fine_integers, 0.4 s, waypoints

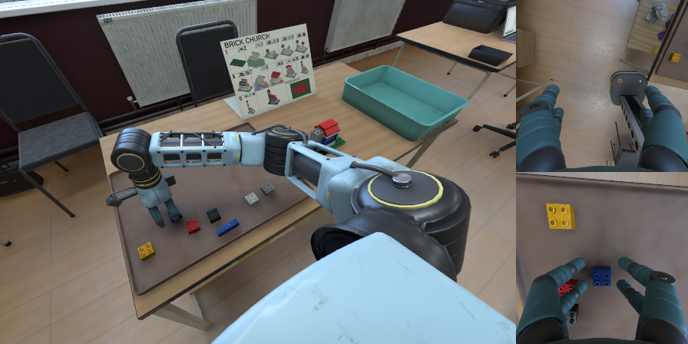R 489 -67 49, 1 8 -100, 99 -13 0, 44, tips 19 -30 132, 19 30 131, -19 30 131, -19 -30 131. L 397 340 314, 0 0 -100, 0 -100 0, 112, tips 19 66 131, 19 -66 131, -19 -66 131, -19 66 131. Head -44 50. Camera 109 -52 557, 46 -45 -77, -70 -72 0
48870,-6696,4949,-23213,-20330,-862,4361,1852,-2986,13153,1857,2995,13113,-1857,2985,13127,-1857,-2954,13114,39683,33966,31405,31405,5,-34,11170,1856,6610,13104,1857,-6608,13104,-1857,-6608,13104,-1857,6614,13101,-7692,8728

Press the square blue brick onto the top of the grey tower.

48762,-6773,2690,-23208,-20333,-879,4344,1853,-3004,13155,1857,2959,13171,-1857,2995,13158,-1857,-3048,13140,39692,33958,31405,31404,14,-38,11170,1856,6611,13104,1857,-6608,13104,-1857,-6608,13104,-1857,6614,13101,-7684,8729
